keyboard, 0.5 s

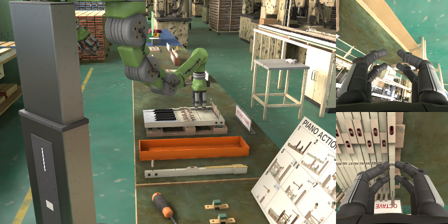R 159 558 1633, 3 100 1, -12 -1 99, 8, tips 18 -11 147, 18 13 147, -18 13 146, -18 -12 146. L -411 323 1909, 52 82 26, -73 26 63, 21, tips 18 18 146, 18 -19 147, -18 -19 146, -18 19 146. Base. Camera 634, 0 34 94, 100 0 0

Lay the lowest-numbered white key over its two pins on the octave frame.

R> z16 thumb 0 -10 0 index 0 6 1 middle 0 7 1 ring 0 -9 0 L> x1
